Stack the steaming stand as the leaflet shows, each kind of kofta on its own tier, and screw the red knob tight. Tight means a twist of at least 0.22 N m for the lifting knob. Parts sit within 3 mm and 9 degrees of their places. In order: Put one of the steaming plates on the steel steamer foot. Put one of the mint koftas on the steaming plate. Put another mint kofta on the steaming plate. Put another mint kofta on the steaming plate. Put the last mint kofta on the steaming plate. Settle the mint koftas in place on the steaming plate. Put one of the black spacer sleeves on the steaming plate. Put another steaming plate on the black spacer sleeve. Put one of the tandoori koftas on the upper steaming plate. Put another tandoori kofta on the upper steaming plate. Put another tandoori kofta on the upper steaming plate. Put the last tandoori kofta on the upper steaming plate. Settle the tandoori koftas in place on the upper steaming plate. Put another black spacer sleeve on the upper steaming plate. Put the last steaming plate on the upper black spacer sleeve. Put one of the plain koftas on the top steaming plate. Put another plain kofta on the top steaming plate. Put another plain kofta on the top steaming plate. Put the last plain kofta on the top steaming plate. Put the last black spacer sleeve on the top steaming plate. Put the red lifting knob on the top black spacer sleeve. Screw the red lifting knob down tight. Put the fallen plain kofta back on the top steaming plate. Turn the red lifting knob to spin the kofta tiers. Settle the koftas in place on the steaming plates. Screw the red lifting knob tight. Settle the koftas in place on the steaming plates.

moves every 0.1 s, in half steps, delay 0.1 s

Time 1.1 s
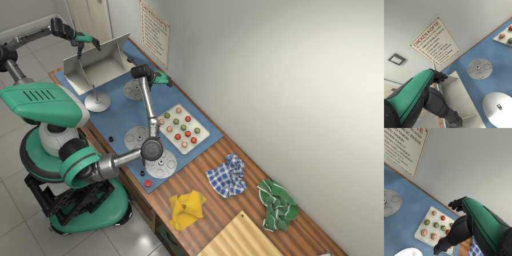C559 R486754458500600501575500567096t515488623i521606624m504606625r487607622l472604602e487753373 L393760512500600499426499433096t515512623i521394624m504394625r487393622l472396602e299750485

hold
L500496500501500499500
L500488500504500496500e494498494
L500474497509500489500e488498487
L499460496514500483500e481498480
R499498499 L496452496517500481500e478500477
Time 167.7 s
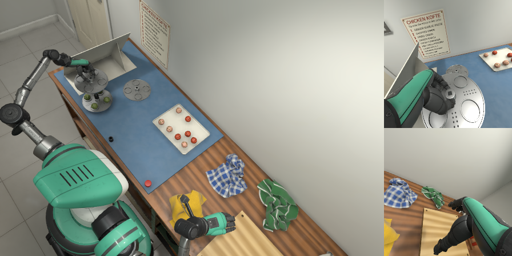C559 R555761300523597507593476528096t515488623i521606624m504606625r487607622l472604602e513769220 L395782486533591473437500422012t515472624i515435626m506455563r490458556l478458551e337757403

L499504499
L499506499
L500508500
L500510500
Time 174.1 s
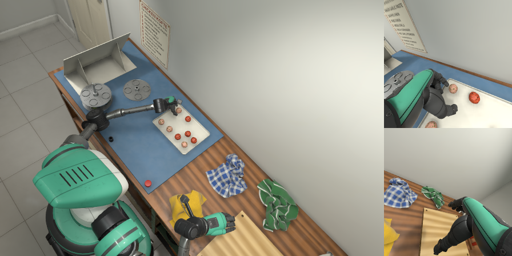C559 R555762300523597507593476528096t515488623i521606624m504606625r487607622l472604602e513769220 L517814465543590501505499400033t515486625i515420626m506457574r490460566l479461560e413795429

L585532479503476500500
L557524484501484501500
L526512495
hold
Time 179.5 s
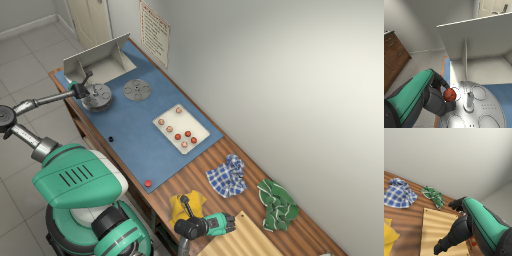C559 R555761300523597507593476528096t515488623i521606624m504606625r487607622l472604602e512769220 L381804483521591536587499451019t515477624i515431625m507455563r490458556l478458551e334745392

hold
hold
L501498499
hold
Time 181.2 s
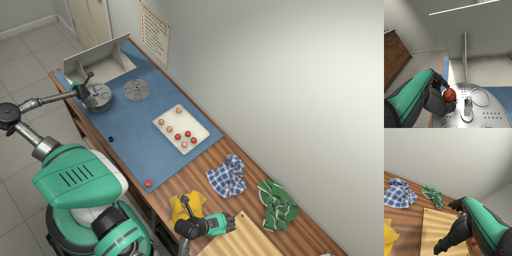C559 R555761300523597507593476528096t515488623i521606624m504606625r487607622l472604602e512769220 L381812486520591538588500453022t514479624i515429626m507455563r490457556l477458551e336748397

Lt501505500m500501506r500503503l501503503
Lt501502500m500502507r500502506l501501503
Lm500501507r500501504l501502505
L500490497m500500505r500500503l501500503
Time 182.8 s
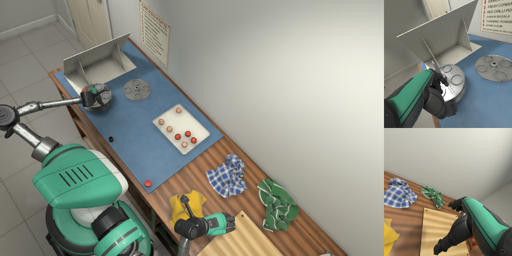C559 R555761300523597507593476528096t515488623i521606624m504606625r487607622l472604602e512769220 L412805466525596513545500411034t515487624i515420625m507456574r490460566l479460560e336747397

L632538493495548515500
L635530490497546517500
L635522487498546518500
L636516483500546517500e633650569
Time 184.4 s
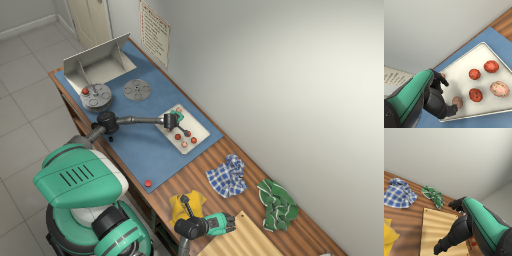C559 R555761300523597507593476528096t515488623i521606624m504606625r487607622l472604602e513769220 L516815439483598510444499417034t515487624i515420625m507456574r490460566l479460560e430792423

L606522440506508503500
L586518451504506502500
L560516464
L534510481501500499500
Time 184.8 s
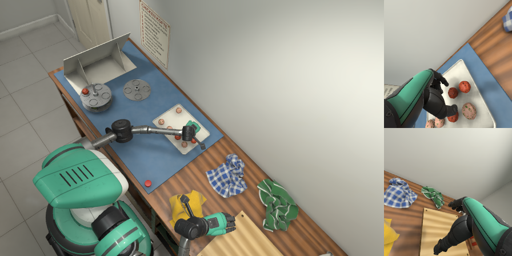C559 R556762300523597507593476528096t515488623i521606624m504606625r487607622l472604602e512769220 L537819427479596515439499421034t515487624i515420625m507456574r490460566l479460560e449787410

hold
L503500500
hold
hold
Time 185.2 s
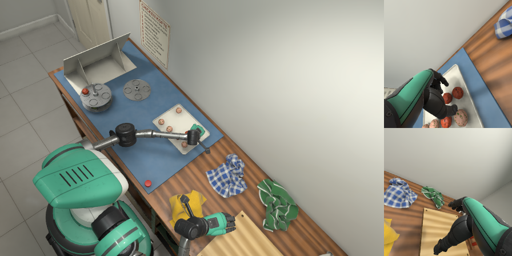C559 R555761300523597507593476528096t515488623i521606624m504606625r487607622l472604602e512769220 L542820425479596516439499421034t515487624i515420625m507456574r490460566l479460560e452786405

hold
L505506509
L510512516
L508526514
L503538506t500497500i500503500
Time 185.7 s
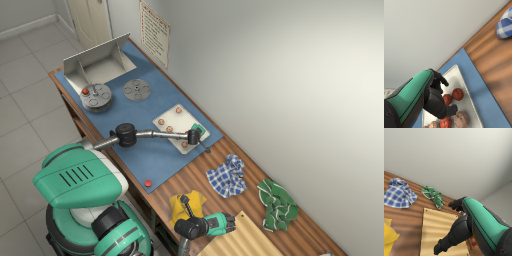C559 R555761300523597507593476528096t515488623i521606624m504606625r487607622l472604602e512769220 L543821426479596516439500421034t515487624i515420625m507456574r490460566l479460560e453786405

L500542500t500495500i500505500
L500534500t500495500
L500520500500500497500t500496500i500505500
L500510500t500496500i500505500
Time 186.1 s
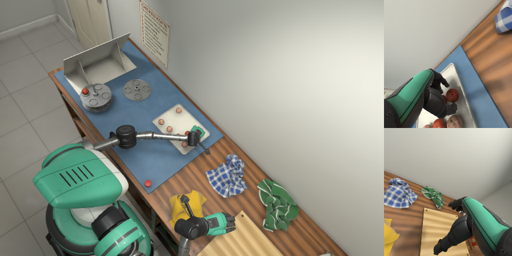C559 R555761300523597507593476528096t515488623i521606624m504606625r487607622l472604602e512769220 L543828427479596516439500421028t515483624i515424625m507456574r490460566l479460560e453789404

Lt500496500
Lt500496500i500504500
Lt500496500i500504500
Lt500496500i500504500
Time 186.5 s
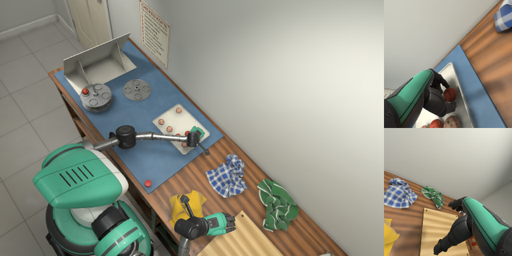C559 R555761300523597507593476528096t515488623i521606624m504606625r487607622l472604602e512769220 L543830427480597516439500421021t515479624i515429625m507456574r490460566l479460560e452790404

Lt500498500i500502500
Lt501494499i501506499m500500499r500500499l500500499
Lt501490498i502510498m500500497r500500497l500500497
Lt501489497i502511497
Lt501488497i501512497m500500497r500500497
L496488501m500500497r500500497l501499498
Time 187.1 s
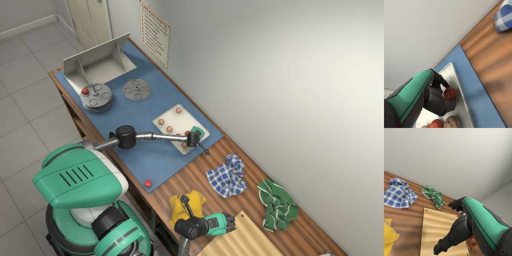C559 R555761300523597507593476528096t515488623i521606624m504606625r487607622l472604602e512769220 L543830427480597516439500421019t515477624i516430625m507456571r490460563l479460557e452790404

L487470504i501511498m500500497l501499498
L464450515500502500500t501488498m500500497r500500497l501499498
L433442531500506500500m500500497l500500498e443496565
L400446546500506500500m500500497r500499497l500500498e416502583
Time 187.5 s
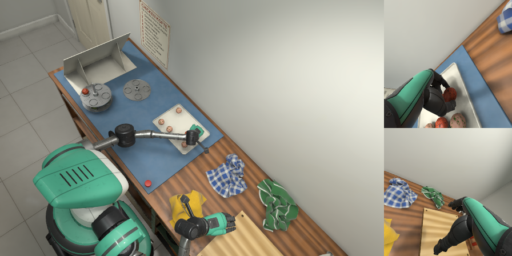C559 R556762300523597507593476528096t515488623i521606624m504606625r487607622l472604602e512769220 L540824428480597516438501421018t515477624i515431625m507456568r490460560l479459555e450789407

L381456555499506501500
L371468560499506501500m500500497r500499498l500499498
L369476559499506501500
L367482558500504503500
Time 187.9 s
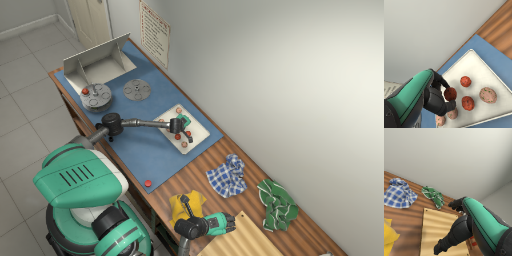C559 R555761301523597507593476528096t515488623i521606624m504606625r487607622l472604602e512769220 L519815439482597517435501424018t515476624i515430625m507456565r490459558l479459553e430791423

L367486558m500499499r499499499l500499499e372498540
L367486558
L364486558499498501500
L366486557499496501500
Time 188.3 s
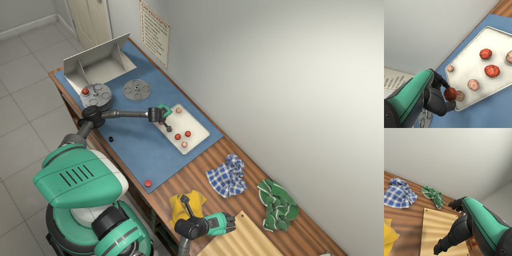C559 R556761300523597507593476528096t515488623i521606624m504606625r487607622l472604602e512769220 L493812450482597518433501425018t515476624i515430625m507455563r490458556l478458551e404792432

L366486554499492501500
L366484554499492501500
L366484554499494501500
L366486554499496501500
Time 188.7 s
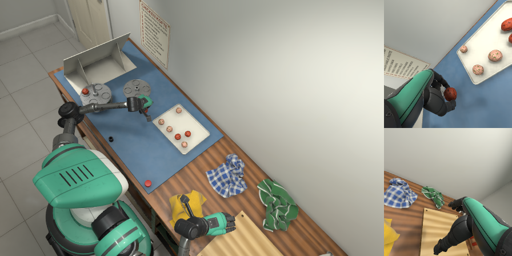C559 R555762300523597507593476528096t515488623i521606624m504606625r487607622l472604602e512769220 L466809461481597517436501423018t515476624i515430625m507455563r490458556l478458551e378787431

L369486554
L369486554
L370486555500498500500e404406426
L372488554e421424423
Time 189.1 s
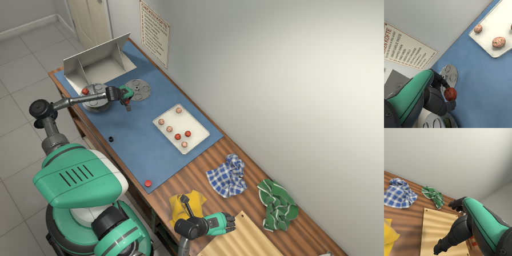C559 R555761300523597507593476528096t515488623i521606624m504606625r487607622l472604602e512769220 L439806472480597516438500422018t515476624i515431625m507455563r490458556l478458551e352772421

L380490551e442442431
L401492545
L429496532
L459496520
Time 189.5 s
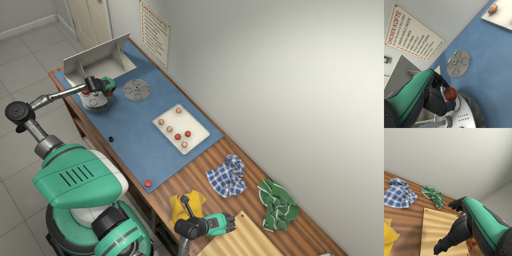C559 R555761300523597507593476528096t515488623i521606624m504606625r487607622l472604602e513769220 L415804482480597516438500421018t515476624i515431625m507455563r490458556l478458551e340759407

L483498508
hold
hold
hold
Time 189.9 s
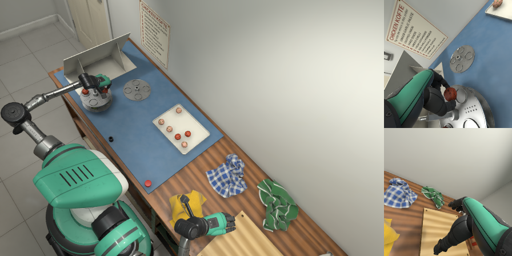C559 R555761300523597507593476528096t515488623i521606624m504606625r487607622l472604602e513769220 L410804485480597516438500421018t515476624i515431625m507455563r490458556l478458551e338758405

hold
L500516497t500492498i501509498r500499499
L500532497t500493499i501508499r500499500
L499538499t500495499i501506499m500500501l500501501
L500532500t500496499i500504499r500500501
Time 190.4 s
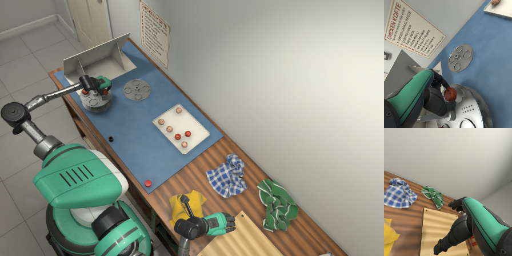C559 R555761300523597507593476528096t515488623i521606624m504606625r487607622l472604602e513769220 L410808485480597516438500421019t515477624i515431626m507455563r490457556l478458551e338757405

L500522500t500498500i500501500l501500500
Lt501500500i500499500m500500499r500500499l500499499
L499502499t500501500i500499500m500500499r500500499
Lt500502500i500498500
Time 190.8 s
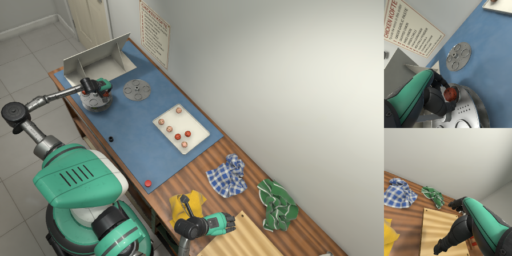C559 R555761300523597507593476528096t515488623i521606624m504606625r487607622l472604602e513769220 L410812485480597516438500421021t515478624i515429626m507455563r490457556l478458551e338757405

Lt500502500i500498500
Lt500505500i500494500m500500502r500501501l501500501
Li500495500m500501506r500503503l501502504
Lm500502507r500502506l501504504
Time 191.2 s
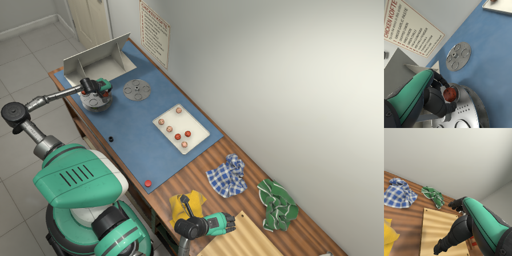C559 R555761300523597507593476528096t515488623i521606624m504606625r487607622l472604602e513769220 L410812484480597516438500421026t515481624i515425626m507455564r490458556l478458551e338757405

Lm500501507r500501504l500502503
Lm499500506r500500503l501502503
Lr500500502l501501503
Lr500500502
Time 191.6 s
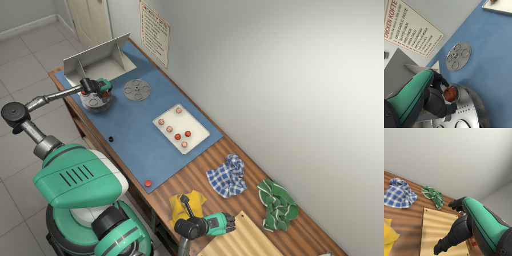C559 R555761300523597507593476528096t515488623i521606624m504606625r487607622l472604602e513769220 L410812484480597516438500421028t515483624i515423626m506457572r490460562l478461556e338757405

Lm500500501r500500502
Lr500500502l500500501
Lr500500502l500500501
Lr500500502
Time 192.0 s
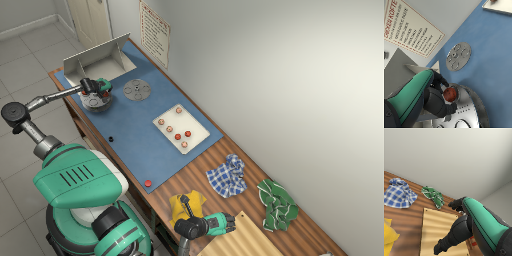C559 R555761300523597507593476528096t515488623i521606624m504606625r487607622l472604602e513769220 L410812484480597516438500421029t515483624i515423626m506457574r490460564l479462558e338757405

Ll500499501
hold
hold
hold
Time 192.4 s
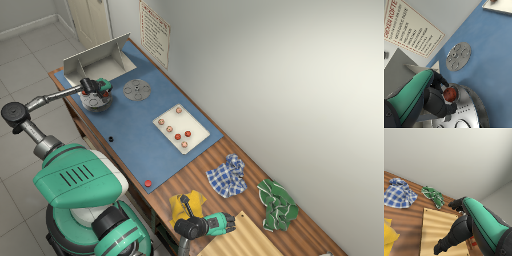C559 R555761300523597507593476528096t515488623i521606624m504606625r487607622l472604602e513769220 L410812484480597516438500421029t515483624i515423626m506457574r490460566l478461559e338757405

hold
hold
hold
L504480499500502500500
L511464495
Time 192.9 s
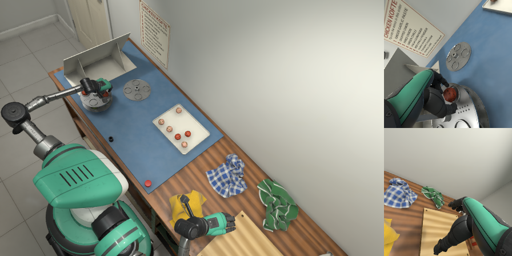C559 R555761300523597507593476528096t515488623i521606624m504606625r487607622l472604602e513769220 L410812484480597516438500421029t515483624i515423626m506457574r490460566l478461559e338757405

L533462488499508499500
L556478477499512499500
L583500468496518496500
L604520461494520494500t500503500i500498500
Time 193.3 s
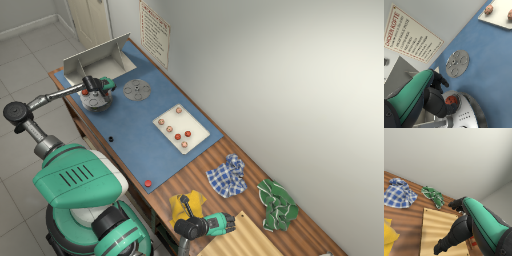C559 R555761300523597507593476528096t515488623i521606624m504606625r487607622l472604602e513769220 L418806481482597516433500425029t515483624i515423626m506457574r490460566l478461559e339759407

L615530459492522491500i500497500
L620528457487524490500t500503500
L621518456486522488500
L623510455483520486500
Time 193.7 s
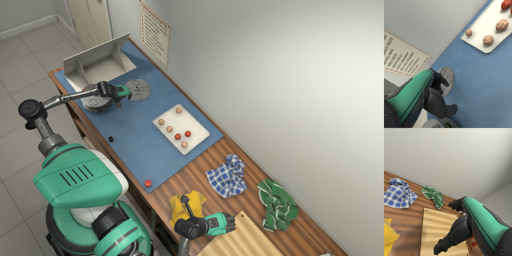C559 R555761300523597507593476528096t515488623i521606624m504606625r487607622l472604602e513769220 L441811473490599511423499437033t515486624i515420626m506457574r490460566l478461559e348768417

L623502455482520484500
L623498455479520484500e588556543
L623498455478520485500e597550537
L624500456476518487500e601544530
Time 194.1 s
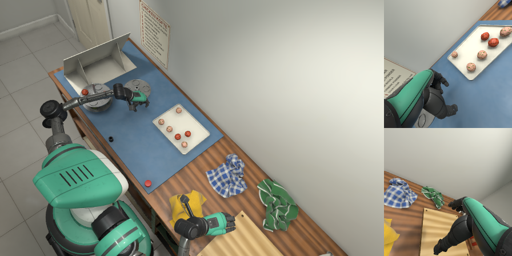C559 R555761301523597507593476528096t515488623i521606624m504606625r487607622l472604602e513769220 L467812463501600499415500448033t515486624i515420626m506457574r490460566l478461559e364781427

L623506455476518487500
L623508455478518485500
L623512455478520488500
L624514456479520490500
